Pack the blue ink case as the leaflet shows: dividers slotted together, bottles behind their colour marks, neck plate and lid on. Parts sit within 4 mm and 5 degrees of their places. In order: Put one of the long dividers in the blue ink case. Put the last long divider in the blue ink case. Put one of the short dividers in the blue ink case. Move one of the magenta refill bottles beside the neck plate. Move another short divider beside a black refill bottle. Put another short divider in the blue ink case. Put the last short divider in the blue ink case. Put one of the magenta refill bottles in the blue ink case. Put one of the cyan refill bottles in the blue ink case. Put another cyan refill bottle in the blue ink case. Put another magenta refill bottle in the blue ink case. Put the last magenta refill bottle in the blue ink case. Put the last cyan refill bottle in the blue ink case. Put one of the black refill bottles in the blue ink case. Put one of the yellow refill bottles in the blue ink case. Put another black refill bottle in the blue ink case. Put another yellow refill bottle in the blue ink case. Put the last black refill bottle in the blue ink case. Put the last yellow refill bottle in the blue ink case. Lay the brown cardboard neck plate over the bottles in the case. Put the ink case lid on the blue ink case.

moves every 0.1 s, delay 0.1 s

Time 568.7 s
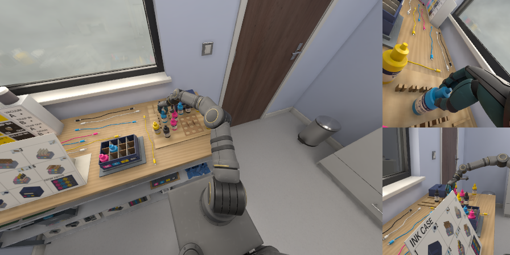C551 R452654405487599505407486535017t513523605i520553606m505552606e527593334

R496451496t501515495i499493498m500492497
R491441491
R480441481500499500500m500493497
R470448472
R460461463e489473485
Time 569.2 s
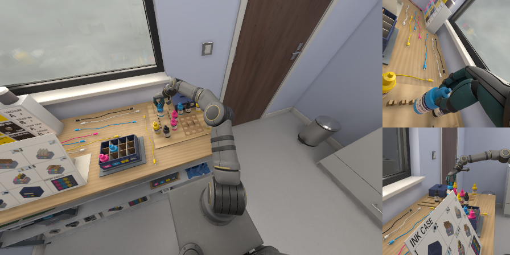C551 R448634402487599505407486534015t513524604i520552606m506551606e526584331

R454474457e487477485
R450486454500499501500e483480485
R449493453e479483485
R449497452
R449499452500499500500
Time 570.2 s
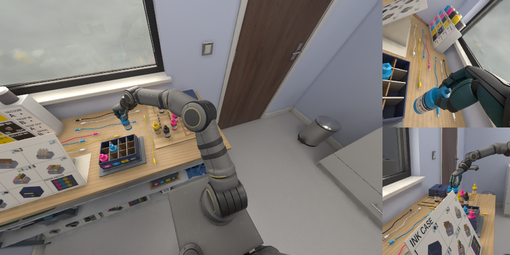C551 R407626364487599505406486533015t513524604i520552606m506551605e507570317

R451505455
R460513463500499501500
R472519473
R486517485
hold
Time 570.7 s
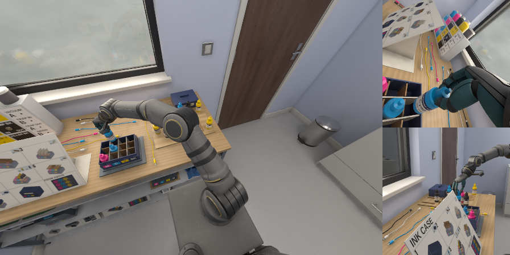C551 R391629349487599505406486531015t513524604i520552606m506551605e494572311

R499502499
hold
hold
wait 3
R502499501
R503499501
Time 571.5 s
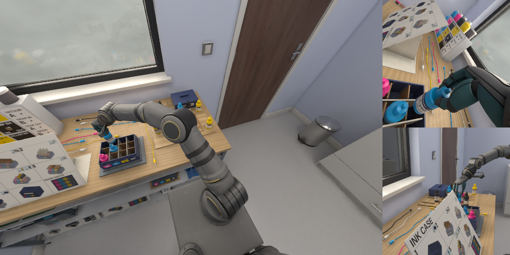C551 R389632347487599505406486531015t513524604i520552606m506551605e492573310

hold
Rt502515496
hold
hold
R500503501498500497500
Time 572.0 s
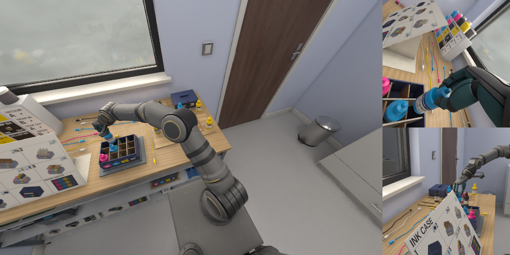C551 R390632347487599505406486531015t514524605i520552606m506551605e493573310

R499507502496500494500
R499509502496500494500
R500508501
R501507500
R501510500
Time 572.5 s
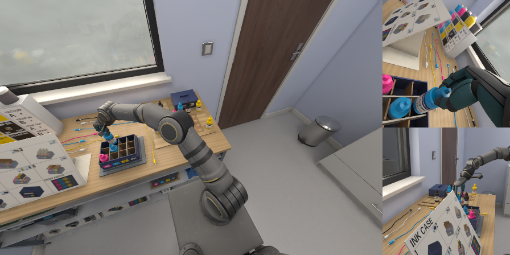C551 R389635347492600501405492532015t514524605i520553606m506551605e490576311

R501516500
R501523500
R501528500
R501530501
R501530501
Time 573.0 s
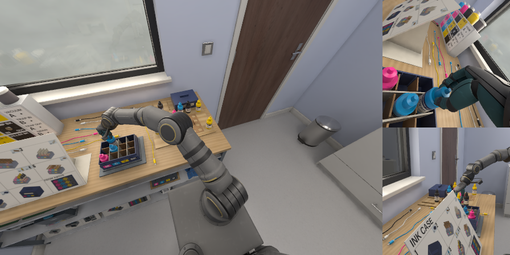C551 R389643347492600501405492532015t514524605i520553606m506551605e489578312

R501526501
R501517500
R501508500
hold
hold
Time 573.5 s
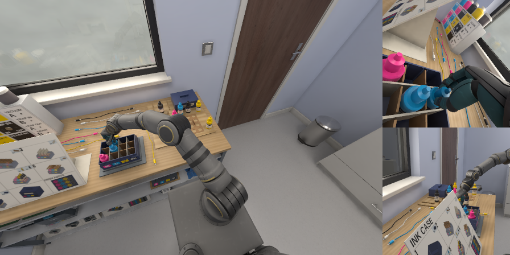C551 R389652347492600501405492532015t514524605i520553606m506551605e487582313

hold
R501500501t500508498i499496499m500497499
Rt499500500i500499500m500499500
Rt500499500i500501500m500501500
R502496501t500499500i500502500m500502500
R505483502t500498500i500503500m500503500
R511469505500501499500t500498500i500503500m500503500
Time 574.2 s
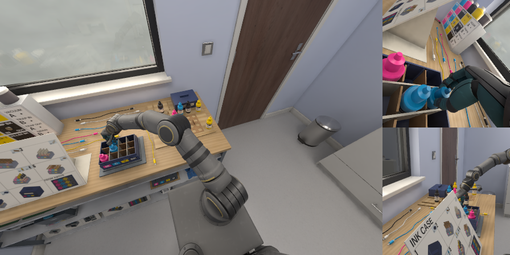C551 R389652347492600501405492532018t514522605i520554606m506553606e487582313

R528467514t500493500i500508500m500509500
R545475522500502499500t499492500i500509500m500510500
R559488529499502498500
R563494531499502498500
R564498532499502498500
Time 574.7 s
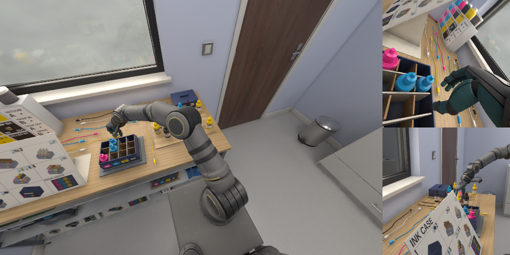C551 R401642353493600502406493533036t513515605i520564606m506563606e497573314

R565499532499502498500
R566500532e546492511
R565500532499502498500e545495510
R565499533500502498500e544498508
R565499532499502498500
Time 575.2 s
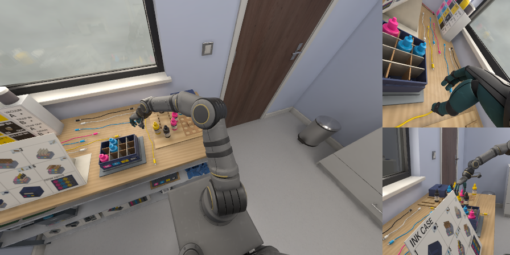C551 R425642365496600501407496536038t513514605i520565606m506564606e516568319

R565500532499502498500
R565500532499502498500
R564500532499502498500
R562500531500502498500
R554504527
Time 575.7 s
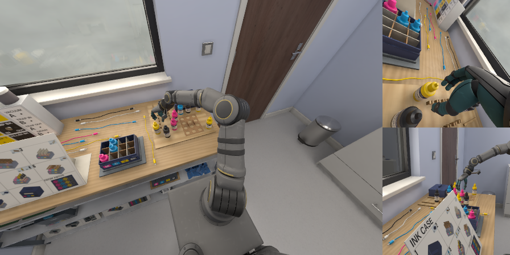C551 R454642380498600500408498539038t513514605i520565606m506564606e533569321

R543508522500502498500
R526508513
R513505506
hold
hold
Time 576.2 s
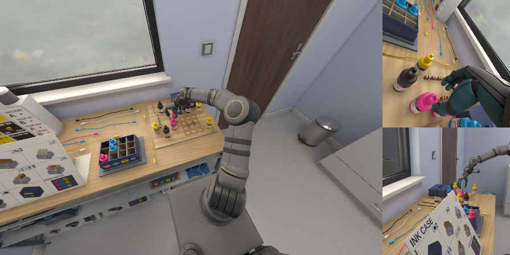C551 R471644388500600500409500541038t513514605i520565606m506564606e540571321

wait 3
R500500500
R499500500
hold
R499500500
hold
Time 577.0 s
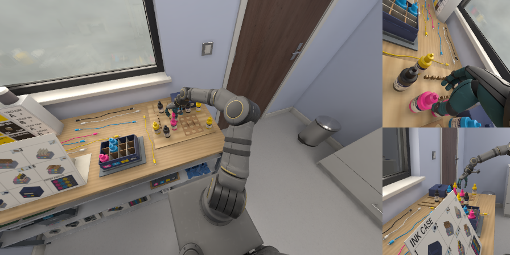C551 R471644388501600500409500541038t513514605i520565606m506564606e540571321

R500500500
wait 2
R500511500t500507499i500493499m500494499
R500521500499499501500
R501529500t500507500m500494500
R501527501t500504500i499495500m500495500
R501519500t500503500m500495500
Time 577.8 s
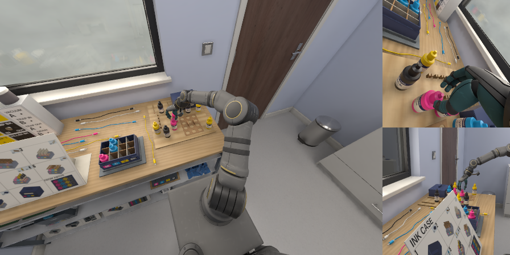C551 R471649388500600500408500540026t513520604i520559605m506559605e541574323

Rt500504500i500496500m500495500
R500503500t500504500i500495500m500495500
Rt500504500m500495500
Rt500499500i500495500m499500500
Rt500505498i500499499m499498499
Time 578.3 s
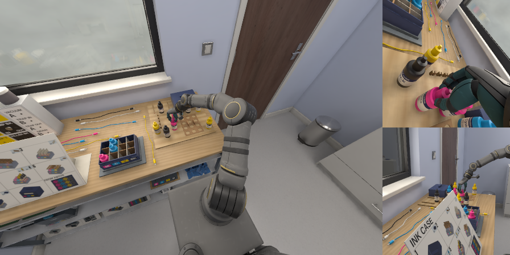C551 R471654389500600500408500540017t513523605i520553606m506553606e541576325

Rt501511497i499497499m499496498
R501498500t501516495i499496498m500494497
R500484500t501512497m500495498
R500468500
R498448499i499494498m500494498
